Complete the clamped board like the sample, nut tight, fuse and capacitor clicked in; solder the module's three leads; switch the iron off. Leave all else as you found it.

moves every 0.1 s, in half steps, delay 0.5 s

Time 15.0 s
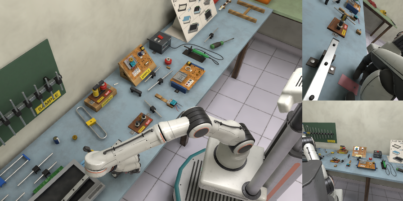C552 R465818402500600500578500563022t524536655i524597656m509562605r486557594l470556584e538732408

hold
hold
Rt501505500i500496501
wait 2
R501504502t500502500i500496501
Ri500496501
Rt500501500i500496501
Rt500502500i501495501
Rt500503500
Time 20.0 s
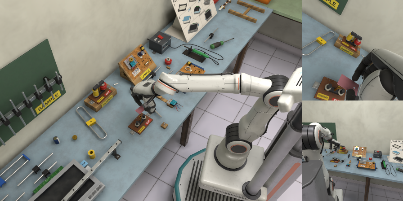C552 R487782467501600499431502572013t525543655i525590656m509564589r486561579l469559573e612706425

hold
hold
B496498500
B485493500
B471486500
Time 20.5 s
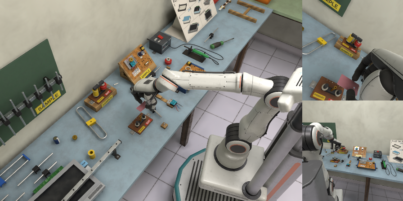C552 R487781469501600500428501569013t525543655i525590656m509564589r486561579l469559573e613707423

B459481500
B455479501
B458480501
B468484500
B482491500
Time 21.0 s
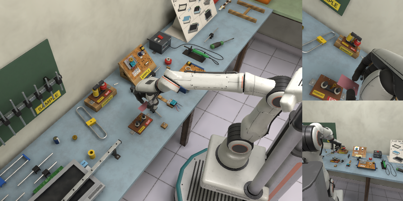C552 R491781469501600500428501569013t525543655i525590656m509564589r486561579l469559573e616707424

hold
hold
hold
hold
hold
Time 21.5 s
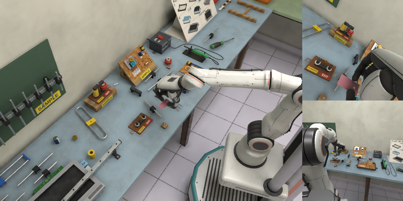C552 R515781472500600500428500569013t525543655i525590656m509564589r486561579l469559573e640707427

R504502509500494500500
R507504520500486500500
R512506536498476501500
R516508548498466501500
R519510556500462500500
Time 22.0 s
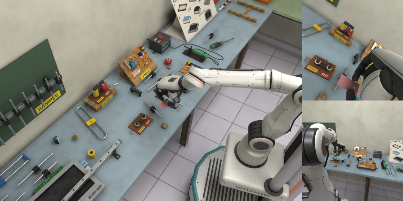C552 R515781472501600500428500569013t525543655i525590656m509564589r486561579l469559573e641707427

R519510556500464500500
R517510552500464503500
R518510551500464503500
R518510554500464500500
R517510555500462500500
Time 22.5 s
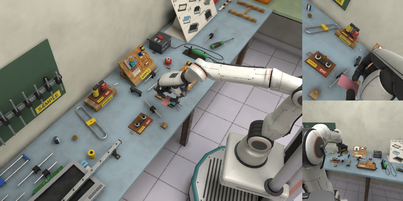C552 R518783480501600500414501552013t525543655i525590656m509564589r486561579l469559573e641707425

R519512558500458500500
R521512562498456501500
R521512564498454501500
R522514569500452500500
R521514567500454500500
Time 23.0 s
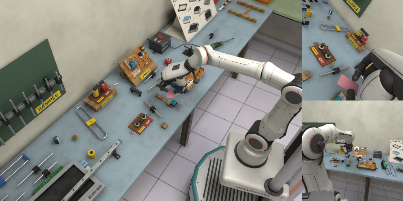C552 R522786495501600500402501520013t525543655i525590656m509564589r486561579l469559573e633706425

R522514566500454500500
R522514566499452498500
R522516566499452498500
R522516566499452498500
R522516566499454498500t499506498
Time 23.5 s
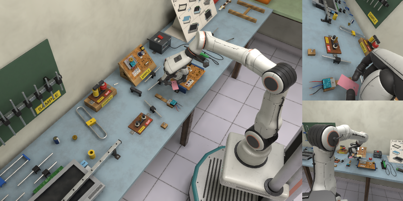C552 R528789512500600500403500477013t525543655i525590656m509564589r486561579l469559573e619706441

R521518564500454497500
R517528552500462497500
R512540533500474497500
R506534515500486497500
R502514503
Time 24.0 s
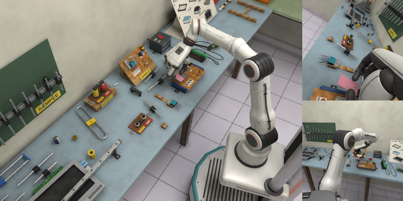C552 R534793531499600499423499437013t525543655i525590656m509564589r486561579l469559573e607714464

hold
hold
hold
hold
hold
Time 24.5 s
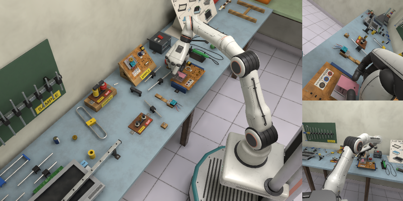C552 R537801541500600498441499419013t523543655i525590656m509564589r486561579l469559573e600725481

R499498496
hold
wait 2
R504498502500504500500
R507500502500510500500
R507502502500510500500
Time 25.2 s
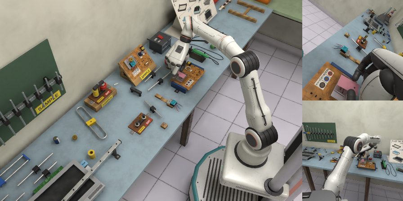C552 R537801541501600499441499419013t523543655i525590656m509564589r486561579l469559573e600725481

R506504501500506500500
R503508500
R502510499
R502514499
R502514499
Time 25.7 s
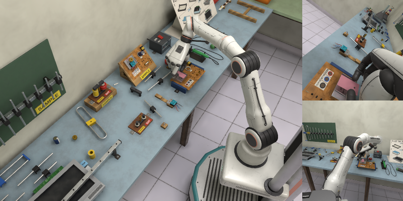C552 R537801541501600498437499422013t524543655i525590656m509564589r486561579l469559573e600725480

R502508499
R500502497
Rt502506498
hold
Rt501505498i501495498
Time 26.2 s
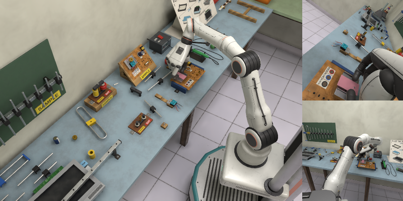C552 R538805542501600498436499423013t523543655i525590656m509564589r486561579l469559573e601725481

Rt499502499i500499499
Rt499500500i500501500
Rt499498500i500502500
Rt500497500i500502500
Rt499495500i499504500m500499503r500499502l500499502
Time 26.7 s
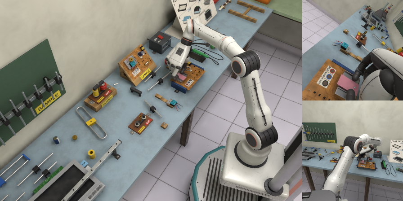C552 R538806541501600498436499423013t525543655i525590656m509564589r486561579l469559573e600725481

Rt499491500i498509500m500499508r500498506l500499504
Ri499508500m500499508r500498505l500498504
Rt500496500m500500509r500498509l501498508
Rm500500508
R502494499t501499500m500499506r500499506l501499506
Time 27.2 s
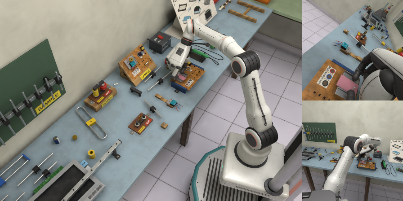C552 R538806542501600499436499423016t524540655i525592656m509564589r486561579l469559573e600725481

R502480499m500499504r500500503
R502462499r500500503
R502452499
R500452497499502498500
R503472490498504494500
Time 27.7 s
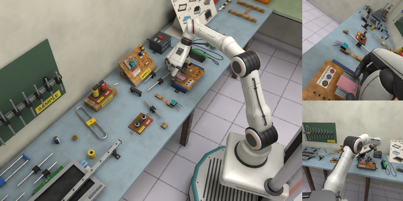C552 R538805541501600499436499423027t523533655i524600656m509562603r486558590l469556582e600725481

R504492482498508487500
R507502472496516478500
R507502462496524471500
R508500457496528468500
R508500454496530465500
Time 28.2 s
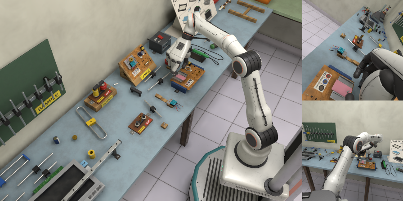C552 R538795541501600498435500424027t524532654i524600656m509561605r486557594l470555584e601724480

R509498456499530466500
R509500456502530466500
R509498456502532469500
R509498458504532469500
R507498460506532471500
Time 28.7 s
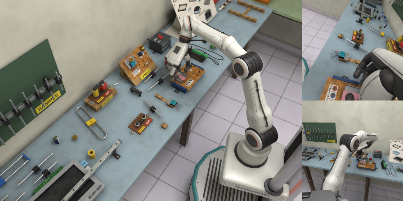C552 R541796532525597492423514438027t524532655i524600656m509561606r486557594l470555584e600721475

R507500460507532470500
R508498461508534471500
R504498462511534474500
R505500464514532475500
R505502464515532476500
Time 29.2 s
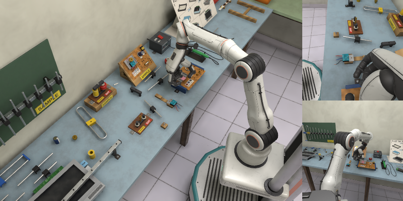C552 R544796520550585482416541463027t524532655i524600656m509561606r486557594l470555584e600717467

R504502469514534479500
R504502469517534480500
R504502472518532481500
R504502472520532483500
R504504475521534484500
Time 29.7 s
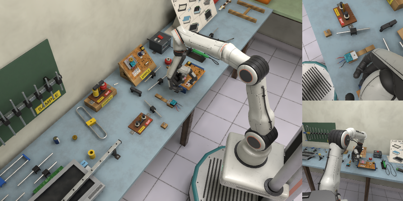C552 R546795509563572471423564494027t524532655i524600656m509561606r486557594l470555584e601714460

R502504476522532486500
R502504479523532488500
R503504480523532490500
R501506482524532492500
R502506483525532494500
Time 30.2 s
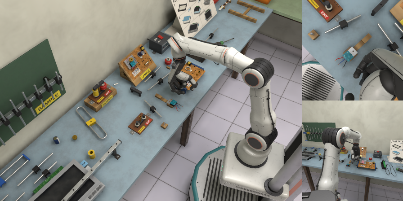C552 R547796501564566462440575529027t524532655i524600656m509561606r486557594l470555584e603711453

R502506486526530495500
R502504489526530498500
R499506488527530500500
R498504491528530501500
R498504494527530502500
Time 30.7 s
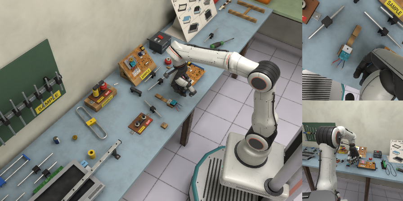C552 R547798496558569457462570561027t524532655i524600656m509561606r486557594l470555584e606709446

R499502496526528505500
R499504496528528507500
R498502497527528510500
R494500499527526510500
R496498501527526512500
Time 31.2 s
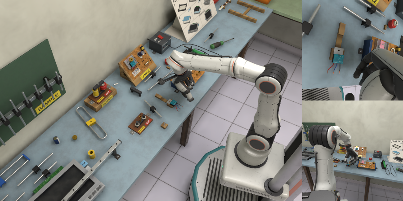C552 R546800493546579461484551585027t524532655i524600656m509561606r486557594l470555584e611707440

R496498501526526515500
R494498502526524515500
R493496500525524516500
R493494500524524519500
R491492502524522522500
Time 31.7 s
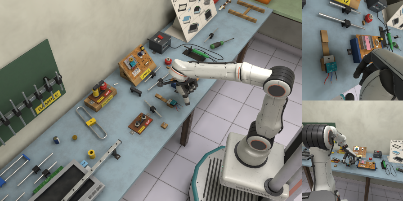C552 R544802493530591473505527596027t524532655i524600656m509561606r486557594l470555584e617706435

R490492500525520524500
R490490500524520525500
R490488500520520527500
R490486500519520528500
R489486498519518528500
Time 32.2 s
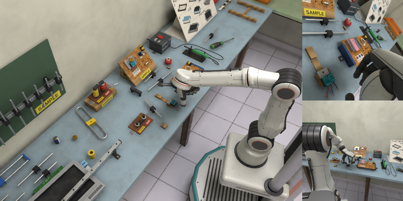C552 R541801494509599491525506597027t524532655i524600656m509561606r486557594l470555584e623705432

R488486497518516531500
R489484496517516532500
R489482496515516534500
R488482494514514532500
R492486493510510527500
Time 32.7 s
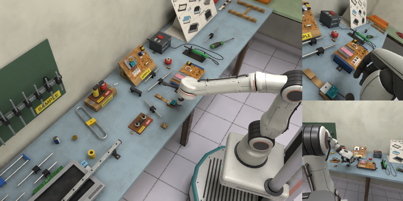C552 R537798496484598513543495590027t524532655i524600656m509561606r486557594l470555584e631705430

R494490495506506521500
R498494497504504512500
hold
R500500500
hold
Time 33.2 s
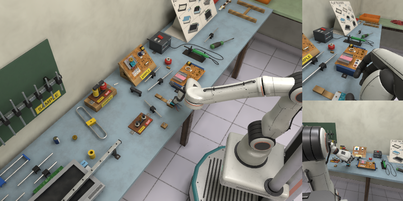C552 R532793495459586531557497582027t524532655i524600656m509561606r486557594l470555584e638706429

hold
hold
R501500502
hold
R501500502
hold
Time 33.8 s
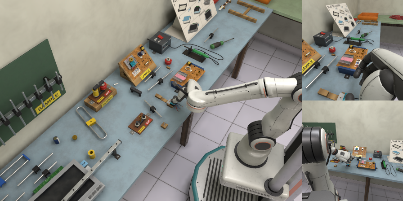C552 R531792495454582534559499581027t524532655i524600656m509561606r486557594l470555584e640706429

hold
R501514502
R501530502
R501536502
R501530502
R500518500
hold
R500500500
hold
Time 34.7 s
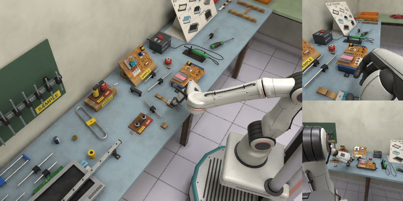C552 R531796495454582534559499581027t524532655i524600656m509561606r486557594l470555584e638706429

R501498502499498498500t499498502i499502502
R507492510501488492500
R510486517505478484500
R514482525508470477500
R516480528508464474500
R516480528506462475500
